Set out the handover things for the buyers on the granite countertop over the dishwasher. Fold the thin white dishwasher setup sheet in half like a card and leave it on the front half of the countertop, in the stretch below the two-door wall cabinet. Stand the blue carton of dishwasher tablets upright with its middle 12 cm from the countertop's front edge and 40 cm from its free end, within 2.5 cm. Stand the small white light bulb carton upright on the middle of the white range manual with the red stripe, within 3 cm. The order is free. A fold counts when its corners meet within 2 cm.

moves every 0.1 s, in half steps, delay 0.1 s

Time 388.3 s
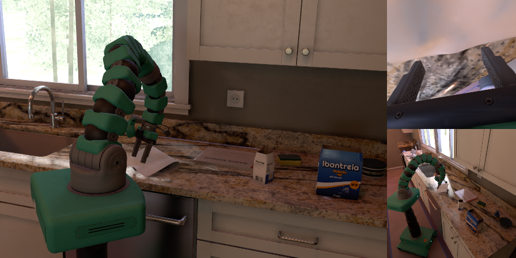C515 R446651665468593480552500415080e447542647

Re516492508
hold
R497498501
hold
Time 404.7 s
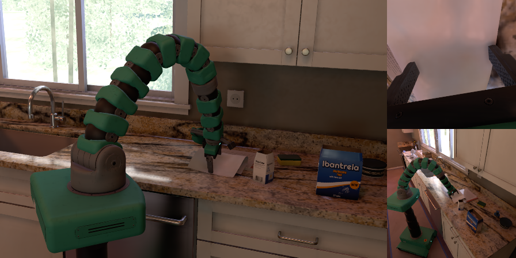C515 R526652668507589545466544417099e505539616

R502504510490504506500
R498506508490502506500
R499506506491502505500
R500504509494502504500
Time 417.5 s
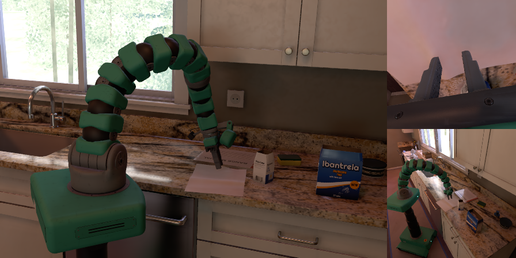C515 R529646639528596495518500598030e504537602

R499496493e504502487
R498498499e504506495
Re501502498
hold
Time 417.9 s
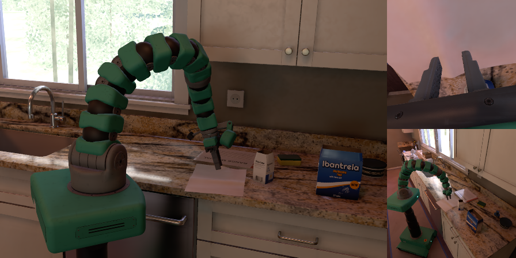C515 R529645638527596496517500599030e505537600

hold
R500512500500500500540
R500528504500500500540
R500538504500498500540
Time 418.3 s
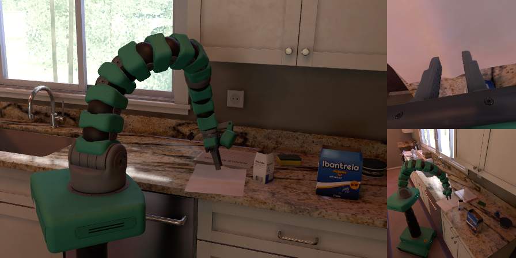C515 R529648638527596495517500599030e505539602

R500536504500498500540
R498532504500500500540
R499526502
R500518500e505520504
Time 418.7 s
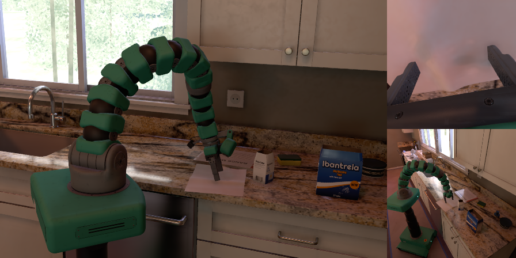C515 R529656639527596495517501599110e506544606

R500514500e504514502
R498506499
hold
R498504499
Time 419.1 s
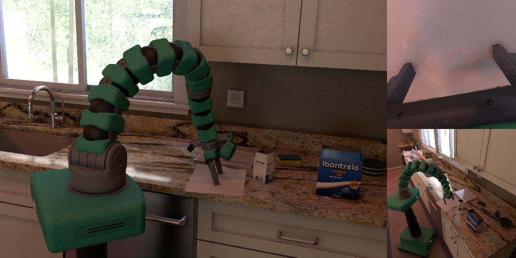C515 R529658639527596496517500599110e507545606

hold
hold
R498504499500500500490
R498504499500500500490
R498504499500500500490
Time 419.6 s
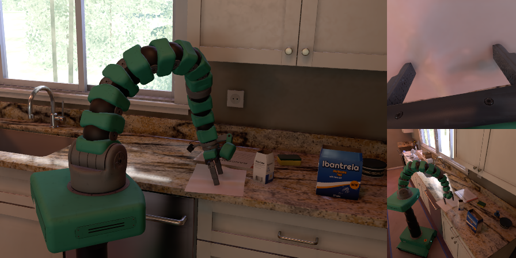C515 R529658639527596496517500599108e507545607

R498504499500500500490
R500504500500500500490
R500504500500500500490
R500504500500500500490
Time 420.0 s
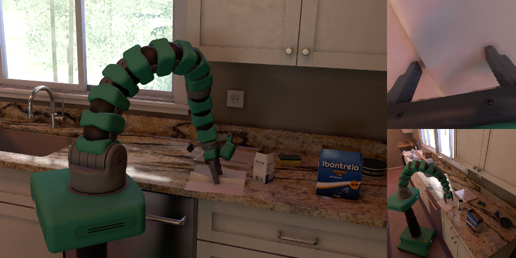C515 R529658639527596496517500599089e507545607

R498504499500500500490
R498504499500498500490
R500504500500498500490
R500504500499500502493
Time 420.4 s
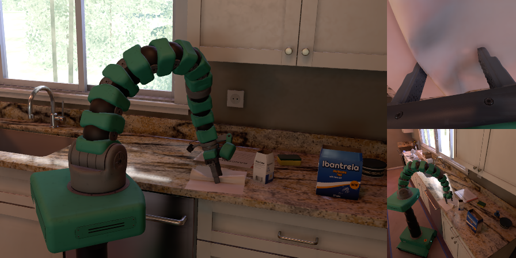C515 R529658639528596496516500599070e506545607

hold
R498504499500500500500
hold
hold
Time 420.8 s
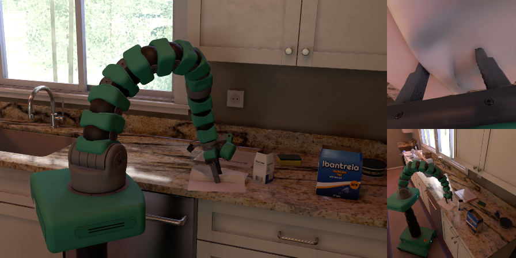C515 R529658639527596496516500599065e507545607

hold
R498504499500500500490
R498504499500500500490
R498504499499500502490
R498504499499500502490
